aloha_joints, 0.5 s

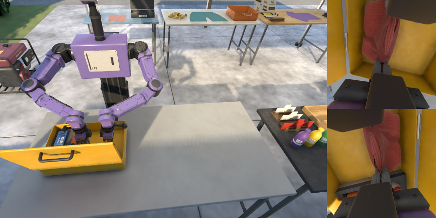R joints 73 29 94 84 -83 -92 -6, 569 -91 111, 15 6 -99, 99 -1 15, 8. L joints 66 19 105 78 -88 -100 -5, 573 39 111, 15 -7 -99, -99 2 -15, 8. Torso joints 818. Base. Camera 1203 246 999, -71 11 -70, 12 99 3
[1.147, 0.330, 1.825, 1.356, -1.533, -1.743, -0.081, 0.08, 1.270, 0.506, 1.646, 1.474, -1.441, -1.605, -0.096, 0.08, 0.818, 0.000, 0.000, 0.000]

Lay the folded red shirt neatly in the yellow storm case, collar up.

[1.072, 0.404, 1.782, 1.528, -1.660, -1.686, 0.008, 0.08, 1.222, 0.580, 1.590, 1.642, -1.588, -1.517, -0.001, 0.07, 0.819, 0.000, 0.000, 0.000]
